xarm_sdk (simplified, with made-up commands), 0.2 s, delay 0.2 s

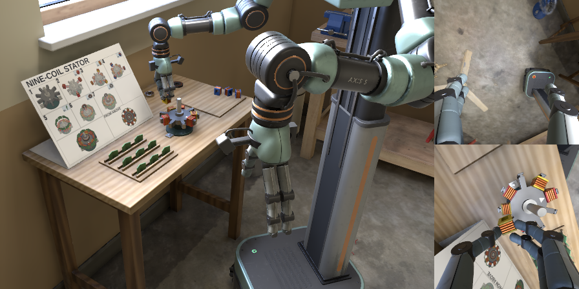R 465 -345 128, -3 2 -100, -27 96 3, 15, tips 0 -16 145, 12 20 147, -12 12 144. L 464 547 376, 0 0 -100, 0 -100 0, 126, tips 0 75 145, 12 -74 147, -12 -74 147. Base. Camera 711 1053 835, -26 -80 -54, -96 29 4
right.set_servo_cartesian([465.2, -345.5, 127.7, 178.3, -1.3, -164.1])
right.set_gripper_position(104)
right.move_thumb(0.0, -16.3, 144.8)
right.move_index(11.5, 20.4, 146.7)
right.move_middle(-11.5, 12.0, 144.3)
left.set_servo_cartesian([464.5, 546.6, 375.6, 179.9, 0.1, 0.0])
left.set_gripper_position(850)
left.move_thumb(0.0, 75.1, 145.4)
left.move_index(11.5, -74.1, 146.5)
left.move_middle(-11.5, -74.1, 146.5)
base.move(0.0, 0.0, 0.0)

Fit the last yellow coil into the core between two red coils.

right.set_servo_cartesian([486.0, -235.4, 107.3, 177.6, -1.9, -149.9])
right.set_gripper_position(6)
right.move_thumb(0.0, -9.7, 142.6)
right.move_index(11.5, 10.3, 143.6)
right.move_middle(-11.5, 11.7, 144.0)
left.set_servo_cartesian([464.5, 547.3, 375.4, 179.9, 0.1, 0.0])
base.move(0.0, 0.1, 0.0)
